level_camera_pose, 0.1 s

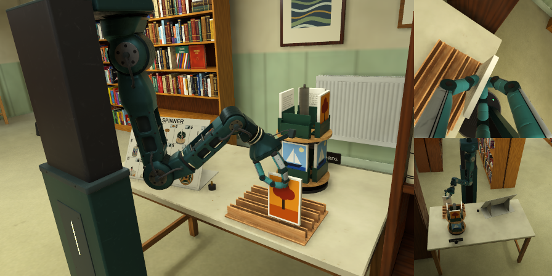R 189 433 803, 40 87 -31, -62 0 -78, 5, tips 0 -17 153, 7 4 150, -7 4 149. Base. Camera 1333, -3 32 95, 100 8 0
R547608451540587469438500422005t500500500i500500500m500500500 B500500500

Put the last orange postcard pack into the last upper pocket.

R548595453541585467439499421000t500517492i486491490m511493493
